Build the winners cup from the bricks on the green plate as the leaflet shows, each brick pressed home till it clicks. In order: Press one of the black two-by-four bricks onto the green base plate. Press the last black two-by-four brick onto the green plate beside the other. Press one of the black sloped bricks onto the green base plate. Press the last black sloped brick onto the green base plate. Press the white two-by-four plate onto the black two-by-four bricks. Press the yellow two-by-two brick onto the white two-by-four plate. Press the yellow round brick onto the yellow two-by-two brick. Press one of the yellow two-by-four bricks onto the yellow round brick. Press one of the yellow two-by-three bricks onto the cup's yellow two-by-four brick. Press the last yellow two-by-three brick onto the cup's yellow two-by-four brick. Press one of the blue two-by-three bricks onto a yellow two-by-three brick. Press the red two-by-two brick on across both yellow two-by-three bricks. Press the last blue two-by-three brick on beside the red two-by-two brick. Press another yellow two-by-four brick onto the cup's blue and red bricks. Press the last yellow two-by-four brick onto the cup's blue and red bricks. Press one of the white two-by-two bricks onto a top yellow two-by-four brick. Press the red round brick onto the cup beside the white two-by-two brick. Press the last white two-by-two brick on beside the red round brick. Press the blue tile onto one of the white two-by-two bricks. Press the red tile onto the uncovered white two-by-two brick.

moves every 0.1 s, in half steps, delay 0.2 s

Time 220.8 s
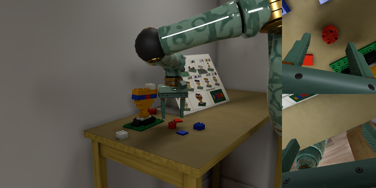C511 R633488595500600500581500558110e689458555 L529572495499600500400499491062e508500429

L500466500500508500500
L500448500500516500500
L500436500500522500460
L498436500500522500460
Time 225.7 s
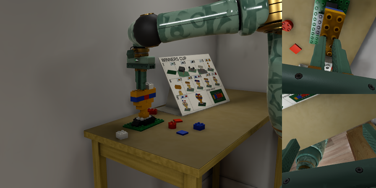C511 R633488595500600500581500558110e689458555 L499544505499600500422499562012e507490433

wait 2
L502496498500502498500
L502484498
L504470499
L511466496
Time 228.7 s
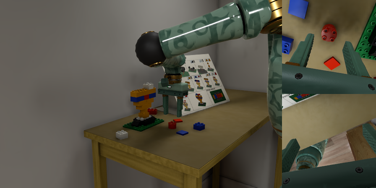C511 R633488595500600500581500558110e689458555 L529570495499600500423499563051e508503427

hold
hold
L500510498502498500500
L500520498
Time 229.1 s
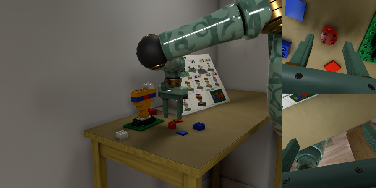C511 R633488595500600500581500558110e689458555 L529573495499600500423499564051e509505427

L500528500
L500528500
L502522500
L502512500
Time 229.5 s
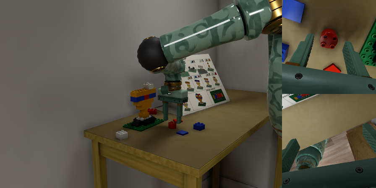C511 R633488595500600500581500558110e689458555 L529577495499600501423499563051e509507427

L500506498
L500502498
hold
L500498500500498500460
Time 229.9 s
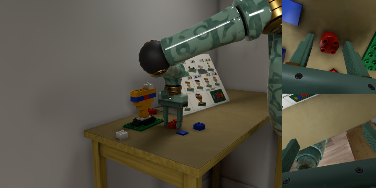C511 R633488595500600500581500558110e689458555 L529580495499600501423499563051e510509427

L500498500500498500460
L500498500500500500464
hold
L500496498
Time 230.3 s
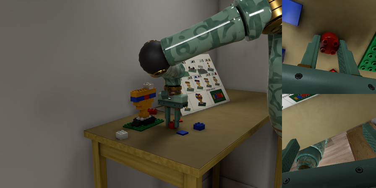C511 R633488595500600500581500558110e689458555 L529580495499600501422499563030e510509427

L500482498
L500464500
L500444500
L500428500
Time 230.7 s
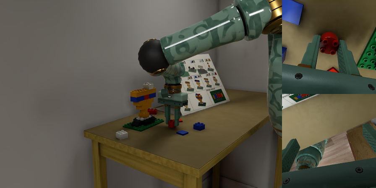C511 R633488595500600500581500558110e689458555 L529578495499600501422499563030e510508427

L496424499
L494428501
L489434504
L487440506
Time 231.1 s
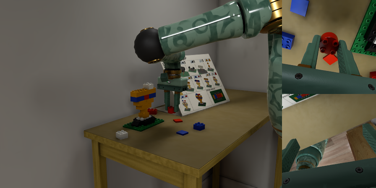C511 R633488595500600500581500558110e689458555 L528563495499600501422498563030e507501426

L485446505
L481452507
L476454508500498500500
L474456510
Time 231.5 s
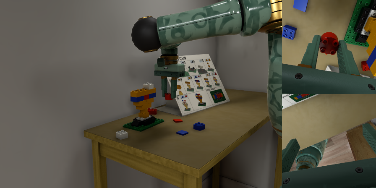C511 R633488595500600500581500558110e689458555 L525550496499600501422499563030e506493426

L472460511
L469464513
L463468516
L456470519
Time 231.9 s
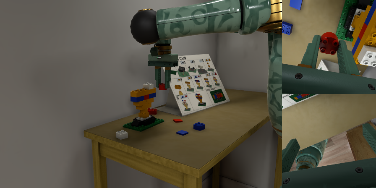C511 R633488595500600500581500558110e689458555 L519541499499600501422499562030e505488427

L449468522
L446470521
L450478520
L458492517
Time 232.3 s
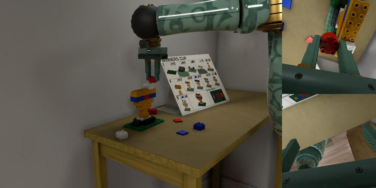C511 R633488595500600500581500558110e689458555 L509534503500600501422500562030e505485430

L472508511
L483520507
L491520503
L498514502
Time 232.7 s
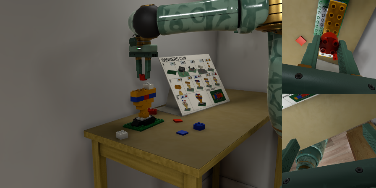C511 R633488595500600500581500558110e689458555 L501534506500600501422499562030e506484434

L502508500
hold
hold
L500498498
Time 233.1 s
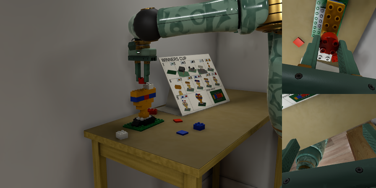C511 R633488595500600500581500558110e689458555 L500537507499600501422499562030e507486434

L500500498
L504504501500498502500
L506508503
L506510503498500502500
L502512502
L502512502
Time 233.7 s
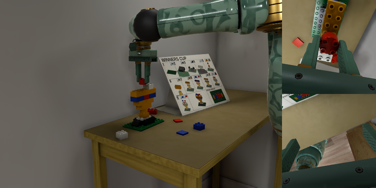C511 R633488595500600500581500558110e689458555 L501538507499600501421498562030e507487435

L504510503
L502510500
L500510500
L500510500
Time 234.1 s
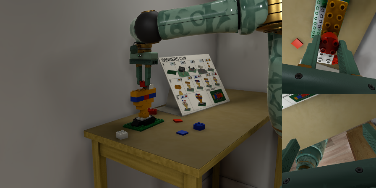C511 R633488595500600500581500558110e689458555 L501540508498600500421499562030e507488436

L502508498
L500506498
L500510498
L500514498
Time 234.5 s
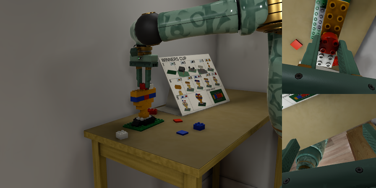C511 R633488595500600500581500558110e689458555 L501543508498600500421499562030e508489436

L498518498498500500500
L498522498
L499522496
L499522496
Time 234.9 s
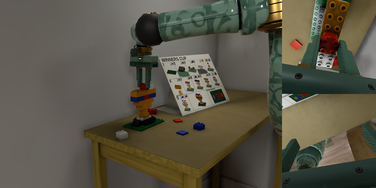C511 R634488595500600500581500558110e689458555 L501543508498600500421498562030e508490436

L499522496496500499500
hold
hold
L499510496498500500500
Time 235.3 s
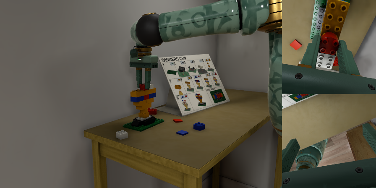C511 R634488595500600500581500558110e689458555 L501543508498600500421499562030e508490436

L501502496500500502513
L500500498
L500498498
hold
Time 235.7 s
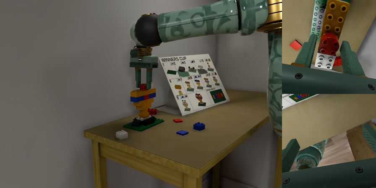C511 R633488595500600500581500558110e689458555 L501544508498600500421498562043e508490435

L500494498
L500482500
L498470498
L494470487500502500500
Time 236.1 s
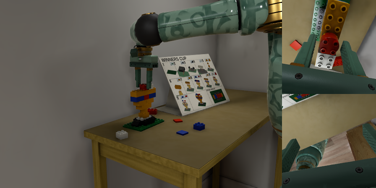C511 R633488595500600500581500558110e689458555 L501543507498600500421498562043e508490435

L488478474500504498509
L475488455500506500500
L468498440500508500500
L464504429500508498500
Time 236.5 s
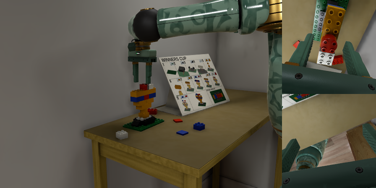C511 R633488595500600500581500558110e689458555 L499537504498600500423498563052e506487433

L462506426498508498500
L466506437498508500500
L473508448500508500500
L477512455500506500500
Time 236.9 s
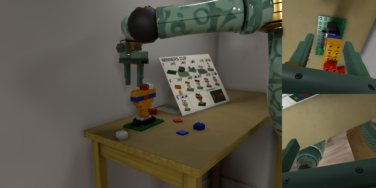C511 R633488595500600500581500558110e689458555 L491538489498600500427499568052e503487419

L480514462500504500500
L482520466500504500500
L484524467500506500500
L485530469500506500500
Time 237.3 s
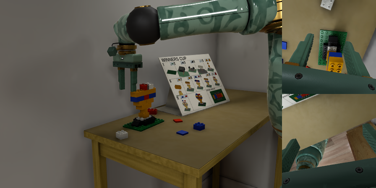C511 R633488595500600500581500558110e689458555 L486541479498600501430498571052e503488410

L486534473500504500500
L488540476500504500500
L489546480500506500500
L493552484500508500500
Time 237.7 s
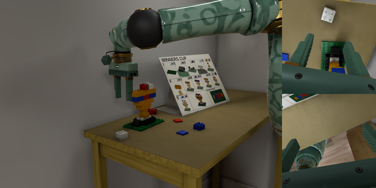C511 R633488595500600500581500558110e689458555 L483548473498600500433499574052e504491404

L494556487500506500500
L497560491500506500500
L499560496500508500500
L500554500500506500500
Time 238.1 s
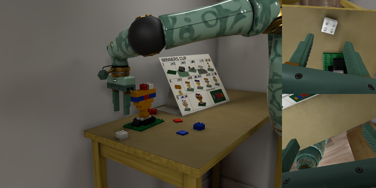C511 R633488595500600500581500558110e689458555 L481560470499600500436499577052e504495402

L500544500500504500500
L502530498500504500500
L502518500
L500508500
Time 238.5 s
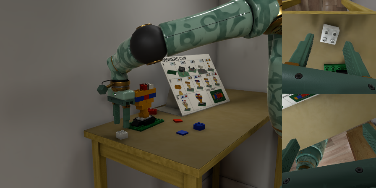C511 R633488595500600500581500558110e689458555 L481571470499600500440500580052e505500404

hold
hold
hold
L500508500
L500518500502498500500
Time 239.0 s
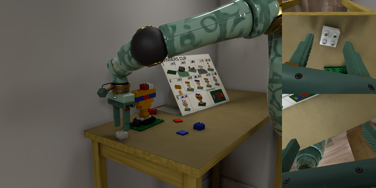C511 R633488595500600500581500558110e689458555 L481573470499600500440499580052e506501404

L500526500
L500528500
L502520500
L502512500
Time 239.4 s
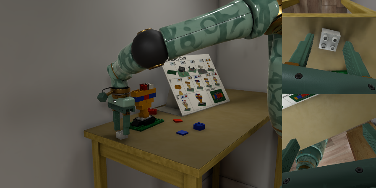C511 R633488595500600500581500558110e689458555 L480578470499600501440499580052e506502405

hold
hold
L500498500500500502460
L500500500500500500460
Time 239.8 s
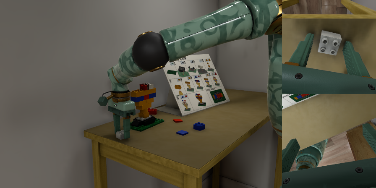C511 R633488595500600500581500558110e689458555 L481580470499600501440499580052e507504405

L500500498500500500466
L500500498
L500496498
L500482500
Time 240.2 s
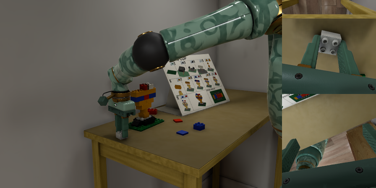C511 R633488595500600500581500558110e689458555 L481580470498600501440498580030e507504405

L500464500500498500500
L502446500500494500500
L502432500500492500500
L502432500500492500500
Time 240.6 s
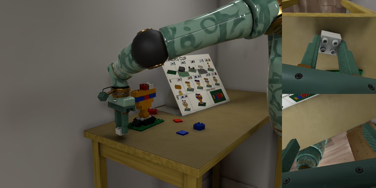C511 R633488595500600500581500558110e689458555 L481575470498600501439498579030e506502404

L503438505500492498500
L503444507498494498500
L504446511498494500500
L508450514500494500500
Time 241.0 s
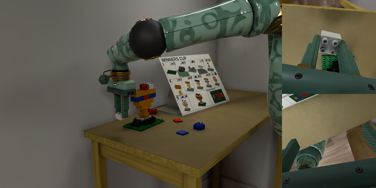C511 R633488595500600500581500558110e689458555 L481561471499600501434498575030e505497402

L509454516500494500500
L511458520500494500500
L512460524500496500500
L514464527500496500500
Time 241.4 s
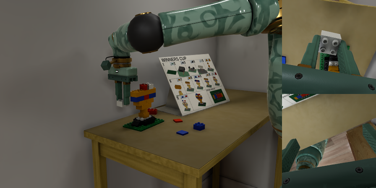C511 R633488595500600500581500558110e689458555 L483550474499600500431499572030e504493404

L515468531500494500500
L518472534500494500500
L521474540500494500500
L526474551500492500500
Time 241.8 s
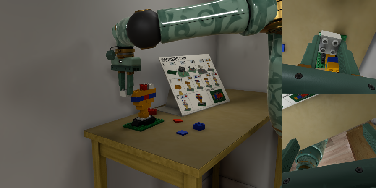C511 R633488595500600500581500558110e689458555 L486543480499600500428499569030e503491409

L530474560500492500500
L530478560500492500500
L527484554502492500500
L521498540
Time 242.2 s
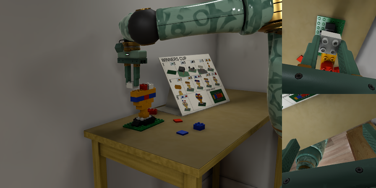C511 R633488595500600500581500558110e689458555 L491537492499600500424499565030e504489420

L514510527500496500500
L508514514
L503512505
L500508498
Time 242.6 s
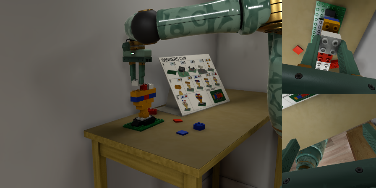C511 R633488595500600500581500558110e689458555 L495538500499600500421499562030e505488429

L500502498
hold
hold
L502500500500500502500
L506502503
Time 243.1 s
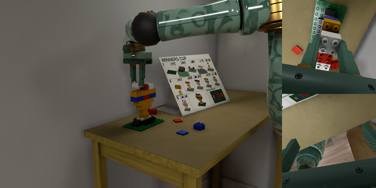C511 R633488595500600500581500558110e689458555 L495539501499600500421499562030e506489429

L505504505e501494506
L504506503500500502500
L502510500
L502514500
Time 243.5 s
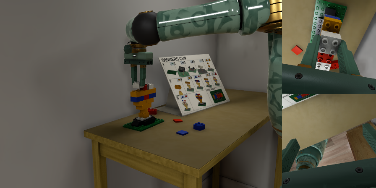C511 R633488595500600500581500558110e689458555 L496540501498600500421499562030e506489430

L500512500
L500508500
L500508498
L502512500
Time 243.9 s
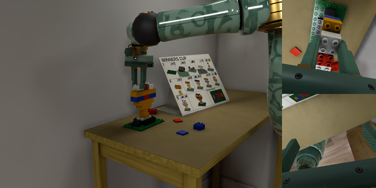C511 R633488595500600500581500558110e689458555 L496542502497600500421498562030e506490430

L502516500
L502520500498500498500
L504520501
L504522501
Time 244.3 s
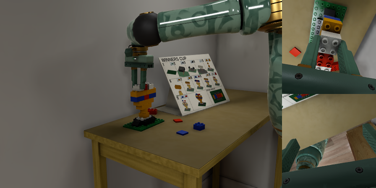C511 R634488595500600500581500558110e689458555 L496543502497600500421497562030e506490430

hold
hold
L502510500
L500500498500500500513
L500498498502500500500
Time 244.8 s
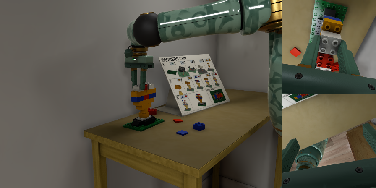C511 R634488594500600500581500558110e689458555 L496543502498600500421498562030e506490431

hold
hold
L500496498
L500484500
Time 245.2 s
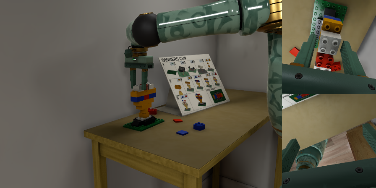C511 R633488595500600500581500558110e689458555 L496543502498600500421498562043e506490430

L502468498
L507462495500502500500
L512466492500502500508
L520476487500502500500
